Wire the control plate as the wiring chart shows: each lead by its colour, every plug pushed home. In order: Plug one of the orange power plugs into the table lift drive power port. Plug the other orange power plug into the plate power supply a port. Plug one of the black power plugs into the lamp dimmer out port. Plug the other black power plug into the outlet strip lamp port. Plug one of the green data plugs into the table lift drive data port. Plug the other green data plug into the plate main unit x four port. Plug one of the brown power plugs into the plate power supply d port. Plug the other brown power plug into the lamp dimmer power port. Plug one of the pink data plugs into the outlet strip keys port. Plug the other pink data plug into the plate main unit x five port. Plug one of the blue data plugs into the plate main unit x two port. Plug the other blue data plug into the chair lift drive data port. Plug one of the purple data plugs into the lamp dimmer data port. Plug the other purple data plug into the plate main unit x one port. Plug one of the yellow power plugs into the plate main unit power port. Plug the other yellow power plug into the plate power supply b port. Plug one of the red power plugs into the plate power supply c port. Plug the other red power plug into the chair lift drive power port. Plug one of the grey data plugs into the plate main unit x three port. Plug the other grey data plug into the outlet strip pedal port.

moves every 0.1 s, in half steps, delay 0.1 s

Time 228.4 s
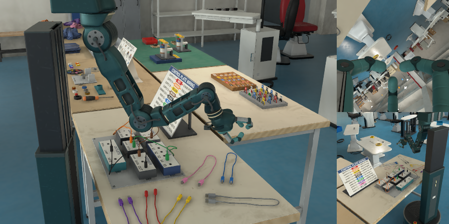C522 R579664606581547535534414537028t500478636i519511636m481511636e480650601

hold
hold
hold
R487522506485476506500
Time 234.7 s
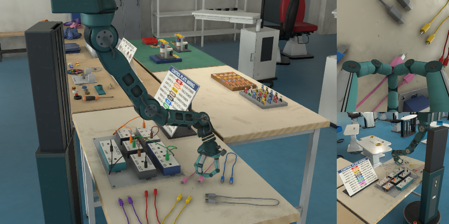C522 R540725618473584452404473506006t500489635i509505634m490506635e482648623

R502500500i498499499
Rt500504498i498499499m506497497
Rm506496496
Rt500505497i498499499
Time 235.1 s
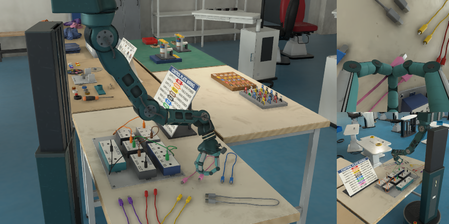C522 R541723618473583452404472506003t500489636i507504633m491505636e482648623

Rt500505497
hold
hold
R508474503501508494500
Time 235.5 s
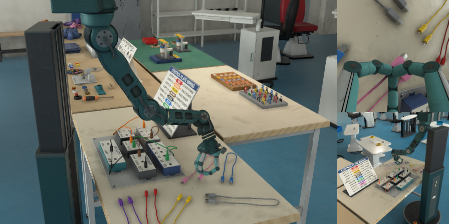C522 R540723618473583452404472506002t500490636i506504633m491505636e482648623

R513444506504516485500t500505497i497499499m507496495
R517416510509522477500
R518398512512526470500t500506496i496498498m508495494
R520380514514530464500t500507495i495497497m509495493
